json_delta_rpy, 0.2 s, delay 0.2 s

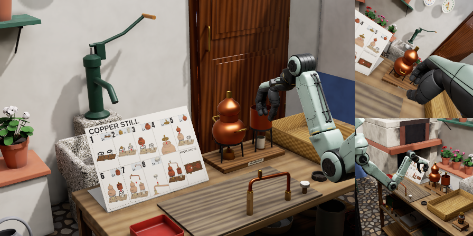R 515 447 1106, 6 11 -99, 73 67 12, 28, tips 19 32 148, 31 79 150, 8 79 150, -13 49 80. Base. Camera -1153 192 1706, 88 32 -34, 33 -94 -3

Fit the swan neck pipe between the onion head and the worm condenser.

{"arm": {"position": {"x": -49.0, "y": -12.4, "z": -15.4}, "rotation": {"roll": 1.1, "pitch": 0.0, "yaw": 2.1}}}
